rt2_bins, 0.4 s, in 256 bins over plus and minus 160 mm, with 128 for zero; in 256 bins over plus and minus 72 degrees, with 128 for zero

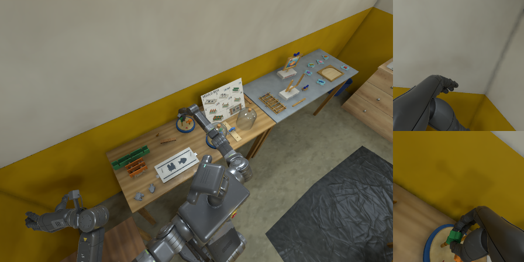R 659 -363 925, 2 10 -99, 99 -15 0, 11, tips 15 32 124, 24 57 126, 6 58 125, -10 43 56, -22 42 51. L 387 492 1385, 86 11 -50, -3 -97 -25, 96, tips 15 12 123, 21 -106 124, 4 -106 125, -13 -107 122, -28 -104 102. Base. Camera -91 214 2139, 40 -40 -83, -68 -74 3

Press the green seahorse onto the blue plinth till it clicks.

0 128 128 121 128 128 128 255 128 128 128 128 128 128 128 128 128 128 128 128 128 128 128 128 128 128 128 128 128 0 128 128 128 128 128 128 128 128 128 128 128 128 128 128 128 128 128 128
